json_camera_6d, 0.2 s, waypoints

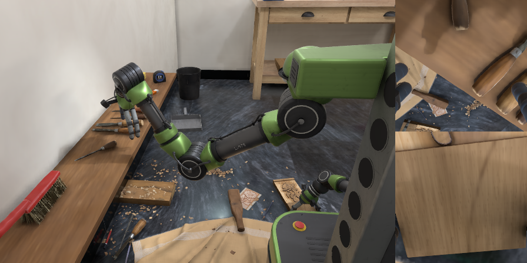R 538 411 1432, 0 81 58, 99 -8 10, 126, tips 0 -75 144, 12 75 146, -12 75 145. L -258 -25 1056, -4 80 59, -49 -53 69, 115, tips 0 67 146, 12 -66 147, -12 -64 147. Camera 1090, -2 -87 -49
{"right": {"position": [0.538, 0.411, 1.432], "rotation": [-0.131, -0.576, 0.807, 0.991, -0.080, 0.104], "gripper": 0.126, "thumb": [0.000, -0.075, 0.144], "index": [0.012, 0.075, 0.146], "middle": [-0.012, 0.075, 0.145]}, "left": {"position": [-0.258, -0.025, 1.056], "rotation": [-0.869, 0.265, -0.419, -0.494, -0.533, 0.687], "gripper": 0.115, "thumb": [0.000, 0.067, 0.146], "index": [0.012, -0.066, 0.147], "middle": [-0.012, -0.064, 0.147]}}

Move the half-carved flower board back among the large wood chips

{"right": {"position": [0.537, 0.404, 1.428], "rotation": [-0.139, -0.571, 0.809, 0.990, -0.082, 0.113], "gripper": 0.126, "thumb": [0.000, -0.079, 0.143], "index": [0.012, 0.079, 0.144], "middle": [-0.012, 0.078, 0.144]}, "left": {"position": [-0.155, -0.030, 1.115], "rotation": [-0.967, 0.132, -0.219, -0.251, -0.658, 0.710], "gripper": 0.126, "thumb": [0.000, 0.086, 0.139], "index": [0.012, -0.085, 0.140], "middle": [-0.012, -0.085, 0.140]}}
